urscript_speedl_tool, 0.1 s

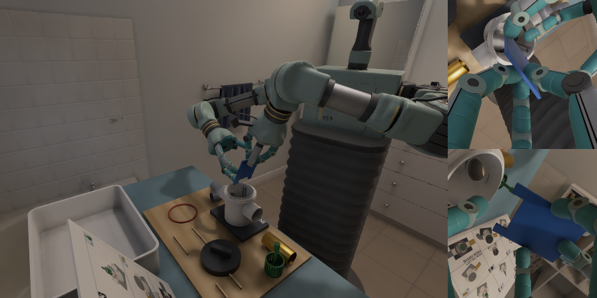R 58 333 612, 54 48 -70, 29 -88 -38, 70, tips 0 -46 147, 35 20 146, -36 22 147. L 84 283 580, -25 91 34, -56 -42 72, 1, tips 0 10 147, 6 -5 146, -6 -5 146. Base. Camera 525, 1 40 92, 100 -3 0

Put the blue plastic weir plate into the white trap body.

speedl(in_tool([0.000, 0.000, 0.000, 0.00, 0.00, 0.00]), a=5) # right
rq_move(129) # right
set_thumb([0.000, 0.000, 0.000]) # right
set_index([0.027, 0.020, 0.004]) # right
set_middle([-0.025, 0.020, 0.008]) # right
speedl(in_tool([0.000, 0.000, 0.000, 0.00, 0.00, 0.00]), a=5) # left
rq_move(255) # left
set_thumb([0.000, 0.000, 0.000]) # left
set_index([0.000, 0.000, 0.000]) # left
set_middle([0.000, 0.000, 0.000]) # left
set_base([0.000, 0.000, 0.00])
